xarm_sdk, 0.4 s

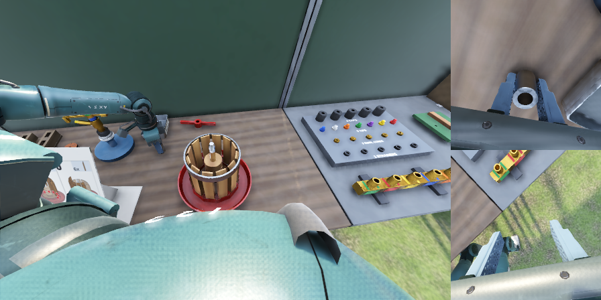R 338 -391 311, 27 0 -96, 0 -100 0, 66. L 404 439 28, 1 1 -100, 69 73 1, 29. Base. Head 22 50. Camera 100 28 535, 59 24 -77, 37 -93 0
right.set_servo_cartesian([338.0, -391.3, 311.5, -180.0, -15.5, -0.1])
right.set_gripper_position(513)
left.set_servo_cartesian([403.5, 439.3, 27.8, 179.4, -0.1, 136.5])
left.set_gripper_position(225)
base.move(0.0, 0.0, 0.0)
head.move(21.7, 50.4)

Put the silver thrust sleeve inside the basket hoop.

right.set_servo_cartesian([338.3, -391.4, 311.6, -180.0, -15.5, -0.1])
left.set_servo_cartesian([403.6, 439.3, 32.8, 179.6, -0.2, 136.5])
left.set_gripper_position(0)
base.move(-0.1, 0.2, 0.0)
head.move(21.7, 50.3)
